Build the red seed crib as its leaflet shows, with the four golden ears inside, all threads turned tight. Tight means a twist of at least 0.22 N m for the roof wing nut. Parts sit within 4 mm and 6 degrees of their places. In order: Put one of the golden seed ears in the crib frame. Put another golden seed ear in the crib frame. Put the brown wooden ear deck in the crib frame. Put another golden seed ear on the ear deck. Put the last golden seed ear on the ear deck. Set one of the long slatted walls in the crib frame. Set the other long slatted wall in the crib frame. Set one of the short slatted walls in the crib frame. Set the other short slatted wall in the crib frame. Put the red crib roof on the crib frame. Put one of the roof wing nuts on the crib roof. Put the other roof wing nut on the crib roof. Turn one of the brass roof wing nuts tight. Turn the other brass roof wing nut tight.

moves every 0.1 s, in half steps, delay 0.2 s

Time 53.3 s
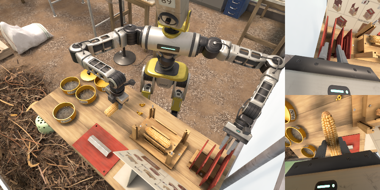C552 R470707387489599508579514440039e425658430 L595715331455571446423500564026e660663419

R548502478501462503500
R548502476499462502500
R548504476499464502500
R548504478499464502500
R550506479500462500500
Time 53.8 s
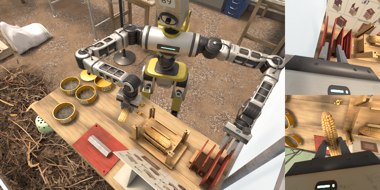C552 R484707381485599504595516473039e435658420 L595715331455571446423500564026e660663419

R550506479500462500500
R549508481499462502500
R549508481499462502500
R551508481499462502500
R550510483499462502500
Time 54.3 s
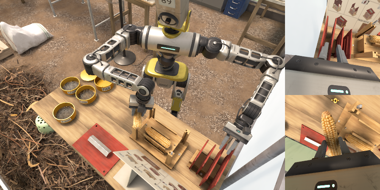C552 R498710375483598498598517509039e446658412 L595715331455571446423500564026e660663419

R550512483499462502500
R549514485498464499500
R551516488498464499500
R551516488499462502500
R550518490499462502500
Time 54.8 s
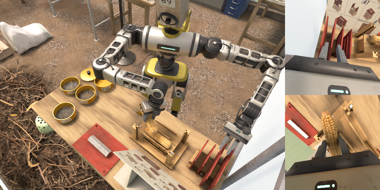C552 R512713370483598492588519543039e457659406 L595715331455571446423500564026e660663419

R551518492497462501500
R548518495497464501500
R544518496498470499500
R539518497500482500500
R532516498500492500500
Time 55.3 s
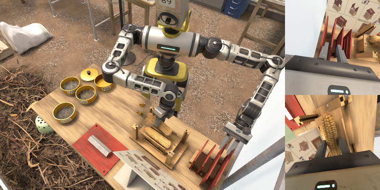C552 R525718368486598485567521571039e467661403 L595715331455571446423500564026e660663419

R519508500
hold
hold
hold
hold
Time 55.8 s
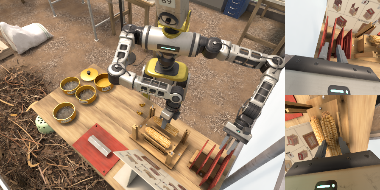C552 R531721368487598484562521575039e471662402 L595715331455571446423500564026e660663419

R500514500
R500530500
R500534500
R500530500
R500526500
R500522500
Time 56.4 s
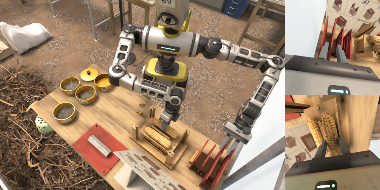C552 R531727368487598484563521575039e471666402 L595715331455571446423500564026e660663419

R500512500
hold
hold
R500500500500500500510 L492512491
R500500500500500500509 L485524482
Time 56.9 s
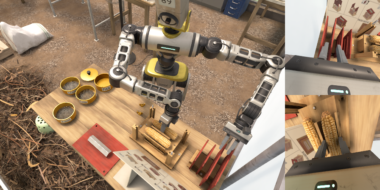C552 R531731368487598484563521575039e472667402 L595715331455571446423500564026e660663419

L479532476
L478536471
L477536473e480516466
L481532476e483508471
L486522480e486508478
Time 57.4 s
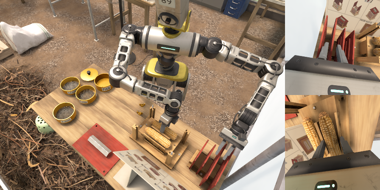C552 R531731368487598484563521575048e472667402 L590723325455571446423500564026e656668411

L490516486e491512489
L494508494e494510494
L498502499e500500500
hold
L500500500500498500474
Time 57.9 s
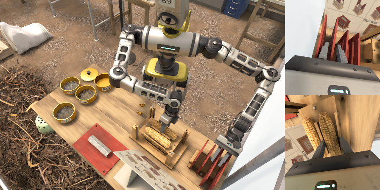C552 R531731368487598484563521575048e472667402 L587728321455571446423500564026e653670407

hold
L500500500
hold
hold
hold
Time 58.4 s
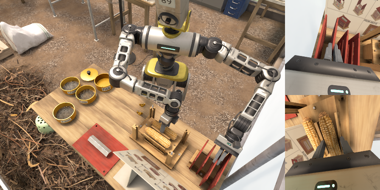C552 R531731368487598484563521575048e472667402 L587728321455571445423500563006e653670407

R500478500
R500458500502502501500
R497458501503514503500
R494466504506528506500
R492468506511534506500
R490468505511534506500
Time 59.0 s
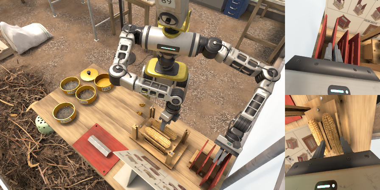C552 R530723368483598488570520568048e473663402 L587728321455571445423500563006e653670407

R485470507511536506500
R484470509511536504500
R482472509511534504500e502476501 Le500498500
R480474508511534504500e499458502
R478474509512536502500e495460502
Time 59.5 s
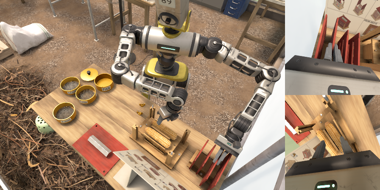C552 R526714370478597506588517543048e475658402 L587728321455571445423500563006e653670407

R478476509512536502500e488476504 L500496500
R475478511513534500500e486476504 L500476500
R475480511513534500500e481478506 L500454500
R475478511511536499500 L500428500
R475480511511536498500 L500412500500502500500
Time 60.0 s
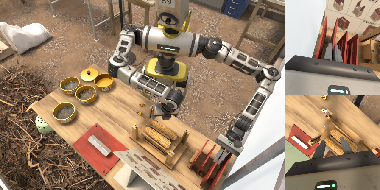C552 R520707373482595524598515513048e472650403 L587723321455571445423500563006e654668408

R475482511511536498500 L497402501500508500500
R475484511511534498500e472490507 L494398500500516500500
R476484509512534496500e469486510 L489400501497526501500
R476484509512536496500e464492513 L480406504497534501500
R474486508510536495500e459498514 L468412506499538502500
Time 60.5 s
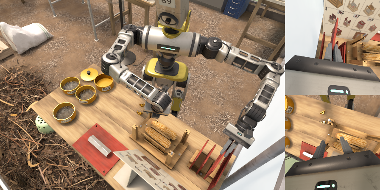C552 R513702376496592538597513481048e464648405 L586696321449570451431500572006e655663408

R474486508511534493500e456500517 L456416506500538500500
R476486509511534493500 L444424508500538500500
R476488509509534492500 L434434509499538502500
R474488508510534491500 L424444512499536502500
R475488506510536491500 L419452515499536502500
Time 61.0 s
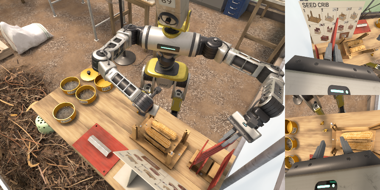C552 R506698378516588545586510450048e452648409 L573674324434570473462500592006e645660396

R475488506507536492500 L416462518499538502500
R475488506505534491500 L413472521499538502500
R475490506506534489500 L409480524499536502500
R475490504506536489500 L409488524499536502500
R475490504506536489500 L410500528500538500500
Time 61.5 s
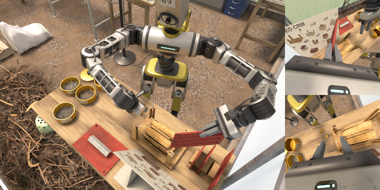C552 R499695380539582542565508424048e438650417 L549664329427569498497500600006e628657383

R473490504504534489500 L413510532500538500500
R472490503504534489500 L417522533499536502500
R472492501504536489500 L420532536499536502500
R474492502502536488500 L429544539500538500500
R474490502500534487500 L438552540500538500500
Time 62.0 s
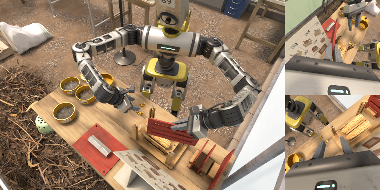C552 R492693381560575528536506407048e426653430 L525668338431568524533500594006e608658375

R472490501500534487500 L449558538501534503500
R472492501500534487500 L462560536502530501500
R470492500499536489500 L476548528500524500500
R470490500498536489500 L486530516500516500500
R470490500496534488500 L495514509500508500500
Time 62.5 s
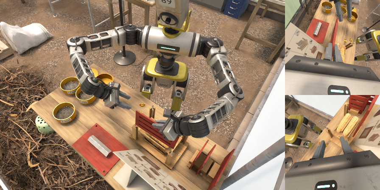C552 R484690381574567504503503400048e416656445 L512683348441568545561500579006e594664373

R471492498496534488500 L499504502
R471492498497532490500
R473492499497530490500
R478494501496522492500
R487496502497514497500
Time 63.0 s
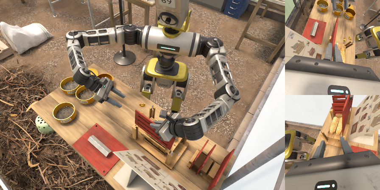C552 R476688381578559477472501404048e411658462 L511685349443568547564500577006e592665373

R494498498
R498500499500502500500
L500500500
hold
L500502500
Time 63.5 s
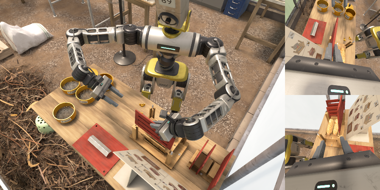C552 R474687381577557471465500406048e410658466 L511685349443568547563500577006e592665373

L500518500
L500532500
L503534499
L506528496
L508524494
L508522494
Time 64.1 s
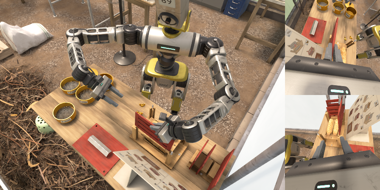C552 R474687381577557472465500406048e410658466 L512691349443568547563500577006e593668374

L504514495
hold
hold
hold
L497518503496500494500
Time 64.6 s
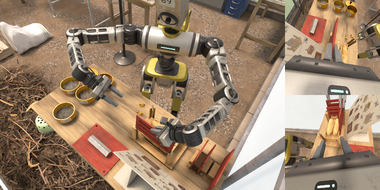C552 R474687381577557472465500406048e410658466 L512695348443567547564500577006e593670374

L493538508492500491500e502506501
L494560506e505516504
L497576501
L500584500
L500582500
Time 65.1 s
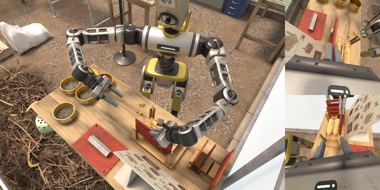C552 R474687381577557472465500406048e410658466 L511708349445571545563500577006e593674374

L500566500
L499546502
L500532500
L500524500
L500512500
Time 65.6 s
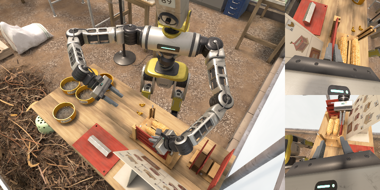C552 R474687381577557472465500406048e410658466 L511724349445571545564500577006e592681376

hold
hold
L500504500500500500516
hold
hold
hold
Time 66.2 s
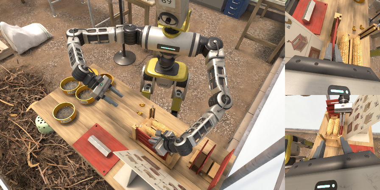C552 R474687381577557472465500406048e410658466 L511726349445571545564500577021e591682376

hold
hold
L500478500
L500454500500498500500
R500500500 L505436498500488500500
L511430493500478500500
